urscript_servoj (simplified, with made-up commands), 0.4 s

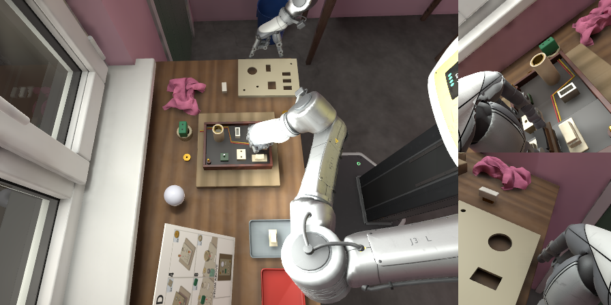R joints 13 85 -68 96 -45 -4 147, 456 -462 18, 0 26 -97, 100 -4 -2, 73, tips 9 -10 133, 16 111 135, 7 47 80, -11 44 71. L joints 65 24 -98 117 25 -94 118, 503 -45 102, 0 1 -100, -100 -6 0, 11, tips 15 -30 134, 25 -67 136, 7 -47 69, -11 -45 61. Torso joints 800. Base. Camera 578 290 871, 2 -37 -93, -100 0 -3
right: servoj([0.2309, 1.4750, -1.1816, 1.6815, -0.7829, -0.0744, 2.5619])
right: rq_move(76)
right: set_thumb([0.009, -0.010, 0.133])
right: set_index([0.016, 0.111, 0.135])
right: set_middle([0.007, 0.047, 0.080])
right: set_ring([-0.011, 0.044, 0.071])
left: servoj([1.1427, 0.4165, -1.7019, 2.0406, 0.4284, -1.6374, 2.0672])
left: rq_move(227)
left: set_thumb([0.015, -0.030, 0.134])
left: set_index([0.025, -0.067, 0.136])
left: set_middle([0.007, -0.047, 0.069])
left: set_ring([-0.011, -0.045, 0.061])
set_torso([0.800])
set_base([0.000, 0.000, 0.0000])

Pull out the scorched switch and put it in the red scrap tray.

right: servoj([0.2341, 1.4755, -1.1859, 1.6825, -0.7822, -0.0767, 2.5621])
right: rq_move(75)
right: set_index([0.016, 0.112, 0.134])
right: set_middle([0.007, 0.047, 0.081])
right: set_ring([-0.011, 0.043, 0.071])
left: servoj([1.1411, 0.6264, -1.7217, 2.2262, 0.3873, -1.6104, 2.0489])
left: rq_move(255)
left: set_thumb([0.023, -0.060, 0.123])
left: set_index([0.022, -0.039, 0.124])
left: set_middle([0.007, -0.048, 0.068])
left: set_ring([-0.011, -0.046, 0.060])
set_base([0.000, 0.000, 0.0004])
